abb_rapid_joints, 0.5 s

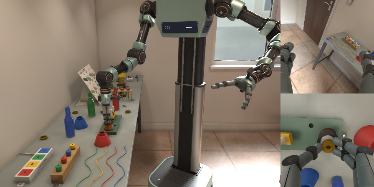R joints 22 2 59 3 -81 -37, 528 -245 89, 0 3 -100, 81 58 1, 18, tips 0 -17 146, 12 18 146, -12 17 146. L joints -37 59 105 16 14 142, 468 383 300, 88 -37 -29, -28 -91 32, 126, tips 0 75 145, 12 -74 147, -12 -74 147. Torso joints 917. Base. Camera 1412 555 577, -80 -52 -28, -54 84 -2
T_ROB_R: MoveAbsJ [22.3,1.6,58.9,3.1,-81.2,-36.8], vmax, fine, tool0;
T_ROB_R: g_MoveTo 17.6;
T_ROB_R: Set_thumb [0.0,-17.2,145.5];
T_ROB_R: Set_index [11.5,18.1,146.3];
T_ROB_R: Set_middle [-11.5,16.8,146.1];
T_ROB_L: MoveAbsJ [-37.1,59.3,104.7,15.8,14.2,141.5], vmax, fine, tool0;
T_ROB_L: g_MoveTo 126.1;
T_ROB_L: Set_thumb [0.0,75.1,145.4];
T_ROB_L: Set_index [11.5,-74.1,146.5];
T_ROB_L: Set_middle [-11.5,-74.1,146.5];
Set_torso [917.1];
Set_base [0.0,0.0,0.0];

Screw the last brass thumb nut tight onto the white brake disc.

T_ROB_R: MoveAbsJ [21.2,0.8,60.4,1.4,-80.1,28.5], vmax, fine, tool0;
T_ROB_R: g_MoveTo 3.0;
T_ROB_R: Set_thumb [0.0,-1.6,139.3];
T_ROB_R: Set_index [11.5,3.6,140.8];
T_ROB_R: Set_middle [-11.5,5.4,142.2];
T_ROB_L: MoveAbsJ [-37.0,59.2,104.6,15.1,14.1,142.1], vmax, fine, tool0;
Set_base [-0.1,0.1,0.0];
